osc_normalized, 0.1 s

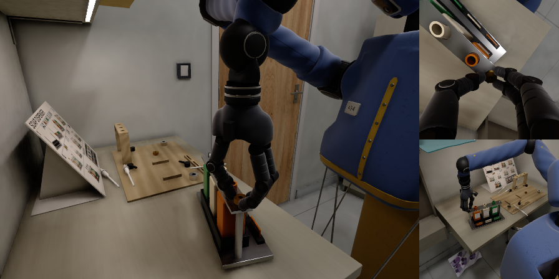R 630 229 165, -1 -1 -100, -70 72 0, 14, tips 0 -18 176, 15 18 177, -15 18 177. Base. Camera 752 592 401, -17 -93 -31, -98 18 0

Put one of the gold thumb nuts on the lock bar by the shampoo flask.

[0.000, 0.000, 0.000, 0.005, 0.003, -0.288, 1.00, 0.000, 0.000, 0.000, 0.000, 0.000, 0.000, 0.000, 0.000, 0.000, 0.000, 0.000, 0.000]
